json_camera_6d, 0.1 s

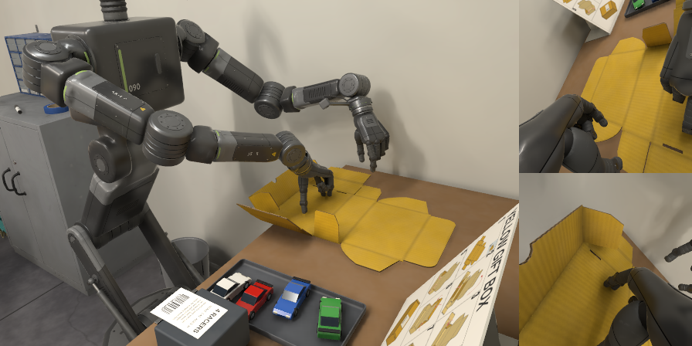R 161 78 1195, 19 92 34, 62 -38 69, 96, tips 16 -12 122, 24 101 126, 6 106 125, -10 40 67, -21 39 60. L 307 -29 1194, 12 87 48, -26 -44 86, 32, tips 15 -15 125, 15 -79 126, 6 -43 74, -10 -40 66, -21 -39 60. Base. Camera 1390, -5 -91 -41
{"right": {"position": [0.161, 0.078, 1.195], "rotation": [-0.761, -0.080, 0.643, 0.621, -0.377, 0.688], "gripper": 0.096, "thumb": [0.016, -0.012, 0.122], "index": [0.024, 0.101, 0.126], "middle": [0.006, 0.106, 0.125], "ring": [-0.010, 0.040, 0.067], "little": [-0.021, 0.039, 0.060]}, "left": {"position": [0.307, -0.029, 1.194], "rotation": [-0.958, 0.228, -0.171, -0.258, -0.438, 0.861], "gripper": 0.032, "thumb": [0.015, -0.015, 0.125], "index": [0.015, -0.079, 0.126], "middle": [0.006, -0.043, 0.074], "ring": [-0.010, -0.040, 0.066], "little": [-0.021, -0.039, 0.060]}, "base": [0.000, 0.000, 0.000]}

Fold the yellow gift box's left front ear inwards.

{"right": {"position": [0.159, 0.090, 1.197], "rotation": [-0.760, -0.079, 0.645, 0.625, -0.361, 0.692], "gripper": 0.086, "thumb": [0.018, -0.008, 0.123], "index": [0.024, 0.091, 0.128], "middle": [0.006, 0.107, 0.126], "ring": [-0.010, 0.040, 0.066], "little": [-0.021, 0.039, 0.059]}, "left": {"position": [0.307, -0.031, 1.198], "rotation": [-0.895, 0.273, -0.353, -0.441, -0.424, 0.791], "gripper": 0.031, "thumb": [0.015, -0.015, 0.125], "index": [0.015, -0.078, 0.126], "middle": [0.006, -0.044, 0.074], "ring": [-0.010, -0.040, 0.066], "little": [-0.021, -0.039, 0.060]}, "base": [0.000, 0.000, 0.000]}
